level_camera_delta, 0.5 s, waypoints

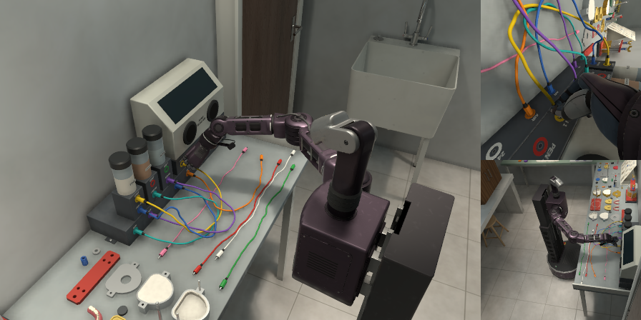R -175 904 1113, -47 76 45, -42 26 -87, 0, tips 16 30 105, 14 44 105, 6 36 54, -8 34 49, -18 33 44. Base. Camera 1012, 0 62 79, 100 0 0

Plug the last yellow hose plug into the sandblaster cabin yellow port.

R490499500500500501500t499516494i503484493m500500500r500501498l500501499 B500500500
